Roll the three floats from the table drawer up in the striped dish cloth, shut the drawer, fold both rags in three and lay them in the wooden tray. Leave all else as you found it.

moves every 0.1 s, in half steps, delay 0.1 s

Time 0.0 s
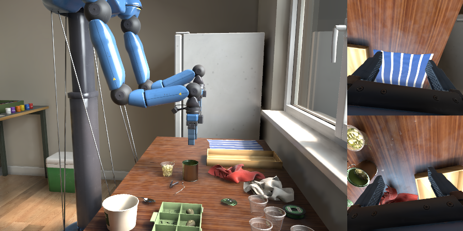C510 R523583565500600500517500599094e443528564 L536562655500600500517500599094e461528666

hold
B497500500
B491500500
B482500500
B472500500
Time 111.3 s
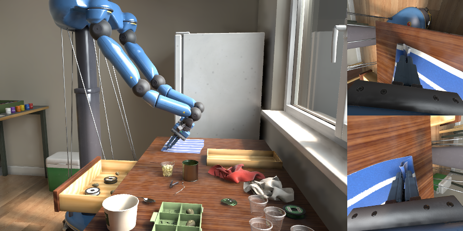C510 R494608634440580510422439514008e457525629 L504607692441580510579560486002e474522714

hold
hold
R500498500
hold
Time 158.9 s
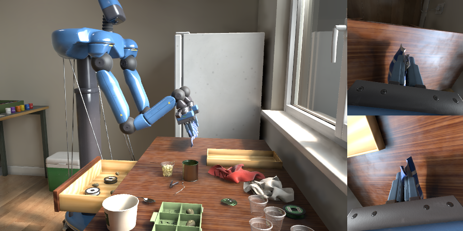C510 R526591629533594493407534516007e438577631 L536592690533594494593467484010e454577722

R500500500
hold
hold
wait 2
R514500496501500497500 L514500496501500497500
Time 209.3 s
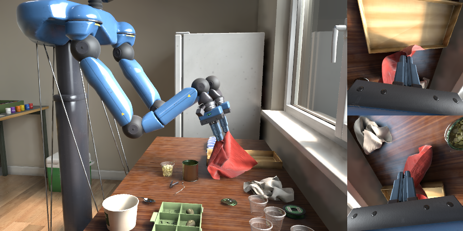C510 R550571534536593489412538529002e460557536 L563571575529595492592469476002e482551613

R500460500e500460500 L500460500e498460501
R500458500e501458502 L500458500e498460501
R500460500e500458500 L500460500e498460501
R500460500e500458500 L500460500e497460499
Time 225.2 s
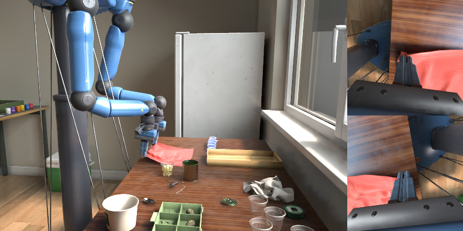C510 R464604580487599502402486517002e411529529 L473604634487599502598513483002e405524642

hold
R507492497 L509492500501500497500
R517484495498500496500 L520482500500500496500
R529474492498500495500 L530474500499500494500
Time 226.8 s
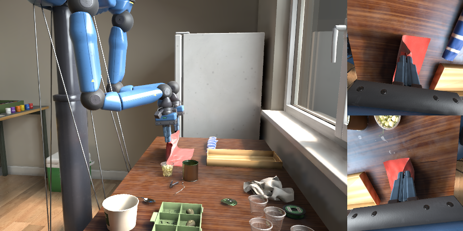C510 R496583571509600498402509517002e420529535 L506583632510599499598490483002e421528640

hold
hold
hold
hold
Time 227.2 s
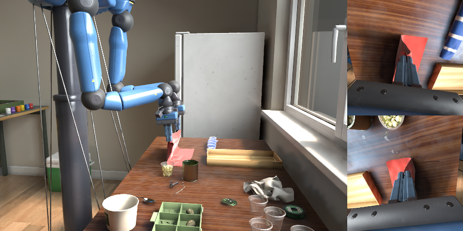C510 R496583571510599498402510517002e420529535 L507583633511599499598489483002e421528640

hold
hold
R500500500
R502500499 L502500499
R508502499 L508502499
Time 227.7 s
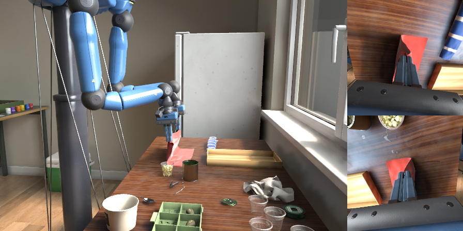C510 R496583571510599498402510517002e420529535 L507583633511599499598489483002e421528640

R516506497 L517506499
R528514494499500498500 L530512498499500498500
R538518492 L539518498
R544520491501500497500 L545520498499500498500
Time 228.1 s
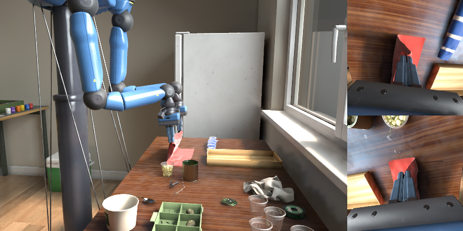C510 R500585571510599498402510517002e423528536 L510585632511599498598489483002e424528639

R544522491501500497500 L545522498
R544524491 L544524496501500497500
R542524492499500498500 L544524496
R542526492 L544524496
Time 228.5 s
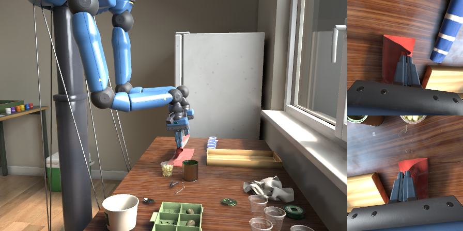C510 R511591568511599498402511517002e432527539 L522591631512599498598488483002e436529638

R542526492 L541526495
R541526493 L540528496
R536526493 L537526495
R528520494 L529520496
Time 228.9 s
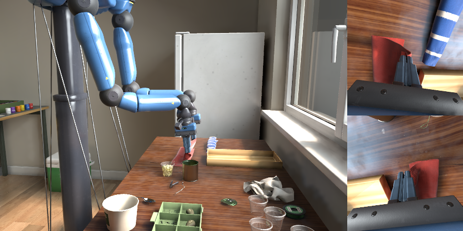C510 R519596567512599498402512517002e438525541 L530596630512599498598488483002e443528638

R520514496 L521514497
L510506498
R500500500 L502500499
hold
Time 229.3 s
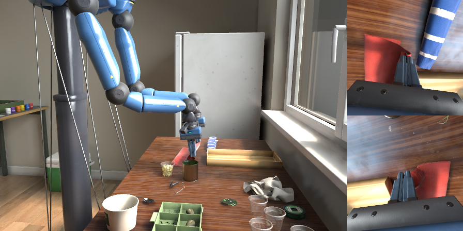C510 R524600566512599498402512517002e443524542 L535600630512599498598487483002e449527637

hold
R494500501 L495500502
R486502502501500502500 L486502504501500502500
R476504504502500504500 L478504505500500504500
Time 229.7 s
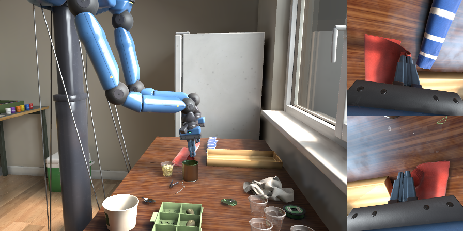C510 R523600566512599498402512517002e443524542 L534600630513599498598487483002e448527637

R469504505500500504500 L473504508500500504500
R467506506500500504500 L470508507501500506500
R466508506501500506500 L467512506502500505500
R466514506501500506500 L470516507502500505500
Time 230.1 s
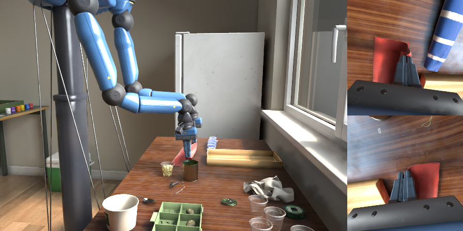C510 R517601567509600498402509517002e439525541 L529601631509600498598491483002e445528638

R467518506502500505500 L472518506501500506500
R469520503502500505500 L474520505501500506500
R471520504501500506500 L476520504501500506500
R474522505501500506500 L477522503
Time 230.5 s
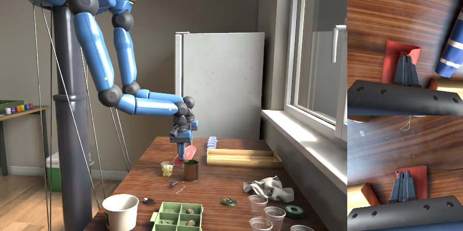C510 R509605569504600499401504517002e435526540 L522606632504600500598496483002e442528638

R476522504 L479522503502500504500
R481518502501500502500 L486518502502500504500
R489514500501500502500 L492512501
R496508500
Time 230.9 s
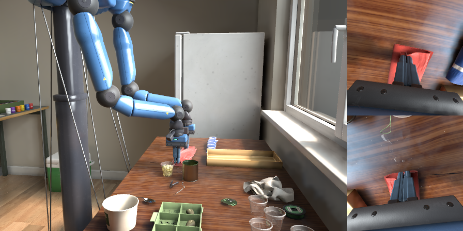C510 R505609569501600500401501517002e434526540 L518610633501600500598499483002e441528638

L498502501
hold
hold
R500500500 L500502500
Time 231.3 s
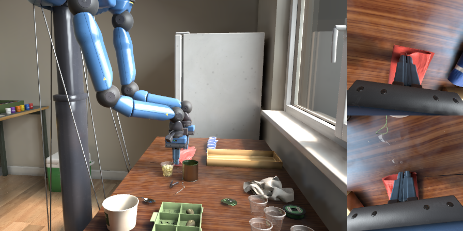C510 R504610570500600500401500517002e434526540 L518611633501600500598499483002e441528638

R500502500501500502510 L500504500501500502511
R500502500 L500504500
hold
hold
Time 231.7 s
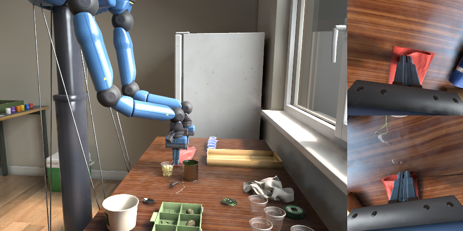C510 R504611570500600500401500517006e434526540 L518611633500600500598500483003e441528638

hold
hold
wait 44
R498500501500500500505 L498500501500500500504
R496500500
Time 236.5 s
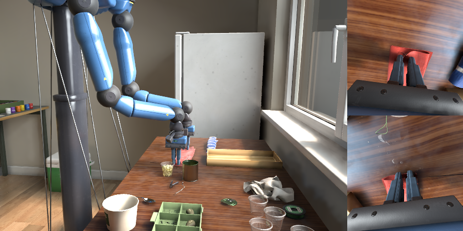C510 R504611570500600500401500517012e434526540 L518611633500600500598500483013e441528638

R494500501500500500511 L496498500500500500509
R492500501 L494498501
R492498501500500500509 L492500501500500500505
R492498501 L492500501
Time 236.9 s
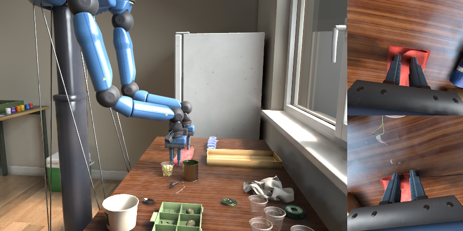C510 R503611570500600500401500517028e433527540 L517611633500600500598500483026e440528638

R492500501 L494500501
R492500501 L494500501
R492498501 L495498502
R487496501 L496488502
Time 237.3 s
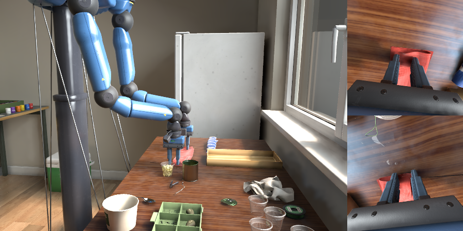C510 R501611570500600500401500517028e431527539 L515611633500600500598500483027e439529638

R486490502 L498478501
R490478502 L497472499
R496468502 L497468499
R498464501 L498468501
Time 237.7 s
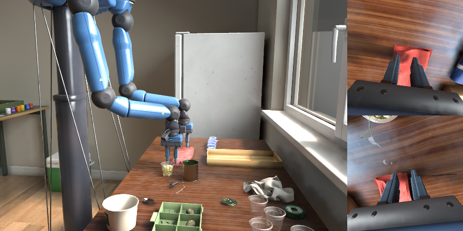C510 R499608570500600500401500517028e429527538 L515607634500600500598500483027e437529638

R500464500 L498474501
R500478500 L500486500
hold
hold
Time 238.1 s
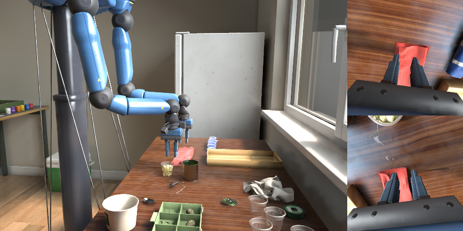C510 R499601571500600500401500517028e427528538 L514602634500600500598500483027e436529638

L500500500
R500498500
R501494497499500498500 L500500500500496500500
R501490493 L500500500500490500500
R500484489498500496500 L500498500499486498500
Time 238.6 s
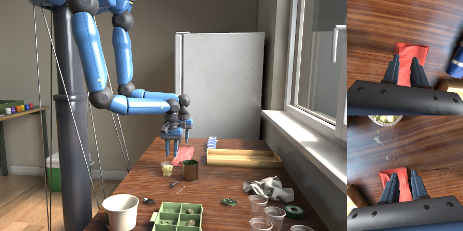C510 R499601570500600500401500517028e427528538 L514602634500600500599500484027e436529638

R501478487498500495500 L502498499499482498500
R502472484499500494500 L502500499500478500500
R504466479499500494500 L502500499501472502503
R504462474499500492500 L502500499500468500500
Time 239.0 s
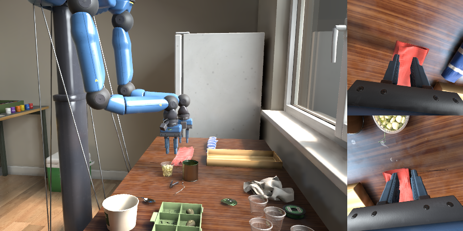C510 R499595567505600499402505517028e423528536 L515602634501600500600499500027e436529638

R503462472499500492503 L502500499500466500504
R504460470499500492500 L500500500500466500500
R503462468497500493500 L502500499500466500500
R503464468498500495500 L502502499500466500500
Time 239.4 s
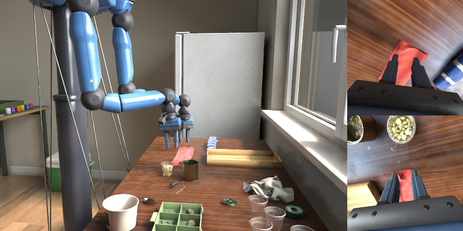C510 R500587561510599498402510517028e419529534 L515602633500600500597499523031e436529638

R503466468499500494500 L504502498500466500503
R504466465499500494500 L502502499500466500500
R504466465498500495500 L502502499500466500500
R504468463498500495500 L502502499500466500500
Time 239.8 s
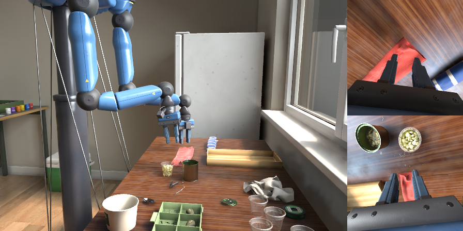C510 R501579554515599497403515517031e416529532 L516602633500600501588499548034e437529638

R504468463 L504502498500466500503
R505468463500500496500 L504502498500468500500
R505470461499500494500 L504502498500468500500
R504472459498500495500 L504502498500468500500
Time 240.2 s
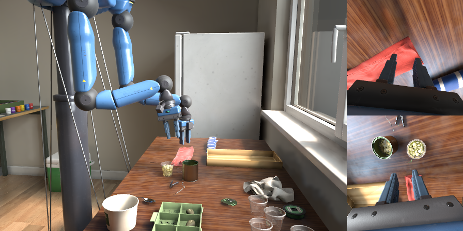C510 R502571544519598497403519516031e413529532 L517603633500600501570499571037e438529638

R504472459498500496500 L502502499500468500503
R504472459498500496500 L502504499500468500500
R505472456498500496500 L504504498500468500500
R505474456498500496500 L505504498500466500500
